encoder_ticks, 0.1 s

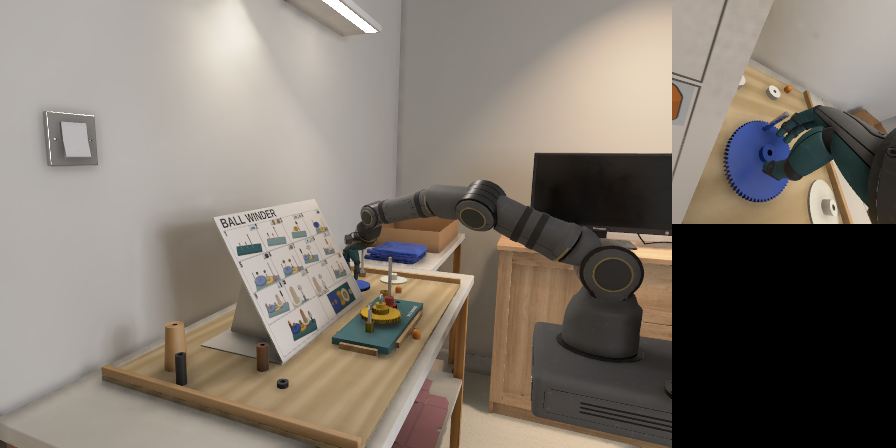R joints -4 60 -40 55 24 39 18, 670 -191 51, 0 0 -100, 77 -64 0, 37, tips 13 14 104, 20 63 105, 5 65 105. Torso joints 440. Base. Camera 198 972 391, 41 -90 -15, -91 -41 1
2000,2729,1597,2669,2318,2495,2252,37,13,14,104,20,63,105,5,65,105,440,0,0,2048

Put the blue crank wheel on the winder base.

1994,2749,1591,2679,2336,2473,2247,37,13,14,104,20,63,105,5,65,105,439,0,0,2048
